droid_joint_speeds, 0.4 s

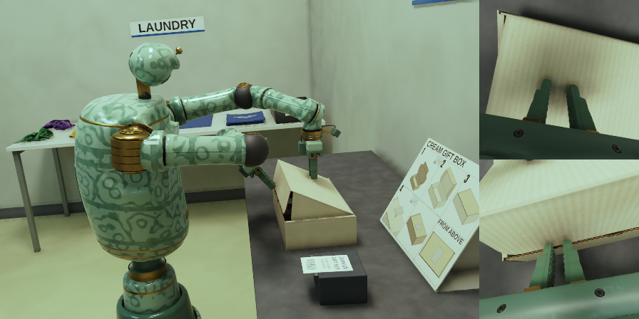R joints 91 -3 -98 105 88 -120 150, 434 82 119, 61 -1 -79, 0 -100 1, 13. L joints 106 12 -107 65 135 -96 79, 576 79 145, -1 -1 -100, 1 -100 1, 24. Torso joints 333. Base. Camera 347 -1405 638, -1 96 -27, 100 -1 -8

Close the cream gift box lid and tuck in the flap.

[-0.05, 0.02, -0.01, -0.07, -0.09, 0.07, -0.10, 0.88, -0.01, 0.01, 0.00, 0.02, -0.01, 0.01, 0.00, 0.79, 0.000, 0.000, 0.000, 0.000]
